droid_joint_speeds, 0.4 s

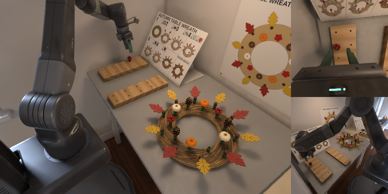R joints -41 51 66 -10 58 54, 614 327 117, 16 -3 -99, -15 -99 1, 44. Torso joints 425. Base. Camera 72 -503 618, 46 58 -67, 77 -64 -3

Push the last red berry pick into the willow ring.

[-0.02, 0.08, -0.02, -0.03, -0.05, 0.05, 0.60, 0.000, 0.000, 0.000, 0.000]
